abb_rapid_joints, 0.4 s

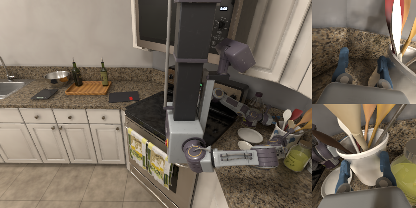R joints 110 15 46 77 -16 15 -58, 608 9 152, 76 64 -14, 65 -76 -1, 72. L joints 107 23 44 67 -11 27 -56, 684 159 151, 97 -22 -7, -22 -98 -1, 70. Torso joints 456. Base. Camera -154 -750 794, 1 87 -50, 100 0 1
T_ROB_R: MoveAbsJ [110.2,15.3,46.1,76.6,-15.9,15.1,-58.3], vmax, fine, tool0;
T_ROB_R: g_MoveTo 72.0;
T_ROB_L: MoveAbsJ [106.7,22.9,43.8,66.9,-10.6,26.8,-55.6], vmax, fine, tool0;
T_ROB_L: g_MoveTo 69.6;
Set_torso [455.7];
Set_base [0.0,0.0,0.0];

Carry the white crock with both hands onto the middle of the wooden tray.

T_ROB_R: MoveAbsJ [116.5,19.1,48.4,89.1,-12.9,19.8,-59.4], vmax, fine, tool0;
T_ROB_L: MoveAbsJ [114.7,30.5,44.3,83.7,-9.2,32.4,-58.4], vmax, fine, tool0;
T_ROB_L: g_MoveTo 72.0;
Set_base [-0.1,0.0,0.0];
